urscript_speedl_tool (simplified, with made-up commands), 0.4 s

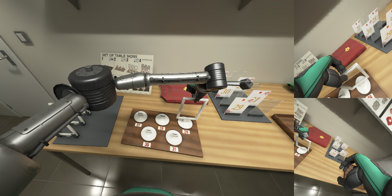R 487 112 105, 0 100 1, 28 -1 96, 22, tips 15 28 124, 24 65 125, 6 65 125, -10 40 66, -21 39 59. L 234 351 369, 2 100 5, -20 5 -98, 2, tips 16 -39 124, 23 -58 125, 7 -56 125, -10 -43 56, -22 -42 51. Base. Head 4 41. Camera 567, 0 68 73, 100 0 0

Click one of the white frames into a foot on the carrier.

right: speedl(in_tool([0.000, 0.000, 0.000, 0.00, 0.00, 0.00]), a=5)
right: rq_move(196)
right: set_thumb([0.000, 0.000, 0.000])
right: set_index([0.000, 0.000, 0.000])
right: set_middle([0.000, 0.000, 0.000])
right: set_ring([0.000, 0.000, 0.000])
right: set_little([0.000, 0.000, 0.000])
left: speedl(in_tool([0.001, 0.000, 0.020, -0.01, 0.01, 0.00]), a=5)
left: rq_move(255)
left: set_thumb([0.000, 0.000, 0.000])
left: set_index([0.000, 0.000, 0.000])
left: set_middle([0.000, 0.000, 0.000])
left: set_ring([0.000, 0.000, 0.000])
left: set_little([0.000, 0.000, 0.000])
set_base([0.000, 0.000, 0.000])
set_head([0.00, 0.00])
